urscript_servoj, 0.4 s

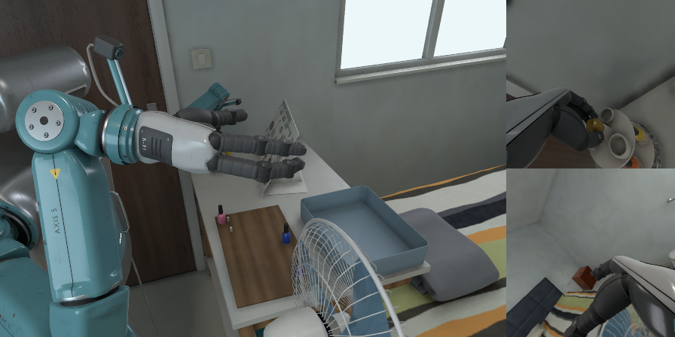R joints 85 39 -14 121 31 -108 116, 520 -298 641, 86 48 -18, 48 -87 -6, 96, tips 15 -12 123, 21 106 124, 4 106 125. L joints 44 53 18 54 -12 -97 66, 350 779 193, -2 3 -100, 44 -90 -3, 22, tips 17 -29 124, 23 -66 125, 7 -66 125. Torso joints 318. Base. Camera 506 -664 805, 0 87 -50, 100 -3 -5
servoj([1.4859, 0.6787, -0.2481, 2.1055, 0.5447, -1.8875, 2.0226]) # right
rq_move(0) # right
set_thumb([0.015, -0.012, 0.123]) # right
set_index([0.021, 0.106, 0.124]) # right
set_middle([0.004, 0.106, 0.125]) # right
servoj([0.7751, 0.9170, 0.3171, 0.9411, -0.2098, -1.6893, 1.1467]) # left
rq_move(197) # left
set_thumb([0.017, -0.029, 0.124]) # left
set_index([0.023, -0.066, 0.125]) # left
set_middle([0.007, -0.066, 0.125]) # left
set_torso([0.318])
set_base([0.000, 0.000, 0.0000])

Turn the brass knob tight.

servoj([1.4854, 0.6785, -0.2488, 2.1028, 0.5436, -1.8852, 2.0218]) # right
servoj([0.3179, 0.9302, 0.7054, 1.2705, 0.2783, -1.4239, 0.3895]) # left
rq_move(239) # left
set_thumb([0.015, -0.034, 0.123]) # left
set_index([0.023, -0.064, 0.124]) # left
set_middle([0.007, -0.062, 0.124]) # left
set_base([0.000, 0.000, -0.0003])
